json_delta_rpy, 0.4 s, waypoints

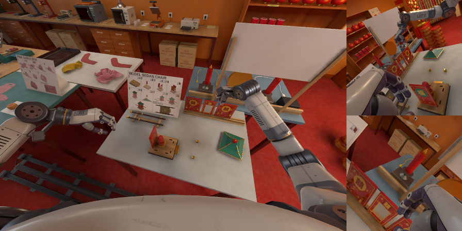R 635 -282 1031, 10 6 -99, 100 -2 10, 19, tips 15 29 124, 24 63 125, 6 64 125, -10 40 65, -22 39 59. L 396 284 1089, -1 -35 -94, -44 84 -31, 23, tips 15 -28 124, 24 -66 125, 6 -66 126, -10 -40 66, -21 -39 60. Base. Head 0 51. Camera 126 -1 1525, 63 0 -78, 0 -100 0

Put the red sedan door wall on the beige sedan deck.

{"right": {"position": {"x": 75.5, "y": 19.2, "z": -45.4}, "rotation": {"roll": -3.5, "pitch": 5.3, "yaw": -14.3}, "grip": 0.24, "thumb": {"thumb_x": 0.0, "thumb_y": -1.7, "thumb_z": 0.2}, "index": {"index_x": -0.2, "index_y": 2.4, "index_z": 0.2}, "middle": {"middle_x": 0.0, "middle_y": 1.9, "middle_z": 0.1}, "ring": {"ring_x": 0.0, "ring_y": 0.0, "ring_z": 1.0}, "little": {"little_x": 0.0, "little_y": 0.0, "little_z": 1.0}}, "left": {"position": {"x": -25.9, "y": 67.4, "z": 28.7}, "rotation": {"roll": -8.0, "pitch": 1.0, "yaw": 15.3}, "grip": 0.25, "thumb": {"thumb_x": 0.0, "thumb_y": 0.9, "thumb_z": 0.5}, "index": {"index_x": 0.1, "index_y": -0.2, "index_z": -0.2}, "ring": {"ring_x": 0.0, "ring_y": -0.2, "ring_z": -0.7}, "little": {"little_x": 0.5, "little_y": -0.2, "little_z": -0.7}}, "base": {"forward": 0.0, "left": 0.1, "turn_left": 0.0}}
